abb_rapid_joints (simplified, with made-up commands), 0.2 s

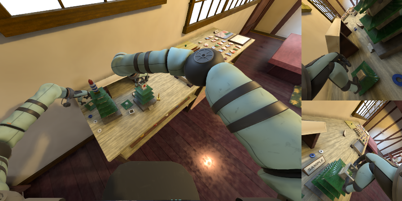R joints 108 8 -98 58 114 -110 156, 564 49 185, -1 0 -100, 66 -75 -1, 21, tips 13 16 91, 14 61 92, 5 37 53. L joints 30 60 -21 75 103 -65 -20, 540 416 54, 0 0 -100, -81 59 0, 22, tips 14 -16 91, 13 -63 92, 5 -36 62. Torso joints 239. Base. Head 0 46. Camera 141 3 596, 60 0 -80, 0 -100 0
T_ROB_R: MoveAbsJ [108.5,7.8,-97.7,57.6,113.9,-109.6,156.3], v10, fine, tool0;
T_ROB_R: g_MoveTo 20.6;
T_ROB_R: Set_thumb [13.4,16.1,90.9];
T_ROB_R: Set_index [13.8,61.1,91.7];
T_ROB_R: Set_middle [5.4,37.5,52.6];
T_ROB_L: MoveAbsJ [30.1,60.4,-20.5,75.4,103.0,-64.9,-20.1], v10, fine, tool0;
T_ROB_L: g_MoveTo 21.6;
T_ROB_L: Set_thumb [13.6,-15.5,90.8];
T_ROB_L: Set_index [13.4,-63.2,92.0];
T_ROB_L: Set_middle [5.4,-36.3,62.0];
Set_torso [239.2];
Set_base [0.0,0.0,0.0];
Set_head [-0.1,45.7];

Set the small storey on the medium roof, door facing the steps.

T_ROB_R: MoveAbsJ [107.6,7.3,-98.0,56.0,112.7,-108.9,155.7], v50, fine, tool0;
T_ROB_R: g_MoveTo 5.4;
T_ROB_R: Set_thumb [13.4,21.2,89.7];
T_ROB_R: Set_index [14.7,55.1,89.7];
T_ROB_R: Set_middle [5.4,37.5,52.5];
T_ROB_L: MoveAbsJ [30.0,60.5,-20.5,75.5,103.1,-64.9,-20.1], v10, fine, tool0;
T_ROB_L: g_MoveTo 22.0;
T_ROB_L: Set_thumb [13.1,-14.8,90.6];
T_ROB_L: Set_index [13.2,-63.3,92.0];
T_ROB_L: Set_middle [5.4,-36.3,62.2];
Set_base [0.0,0.1,0.0];
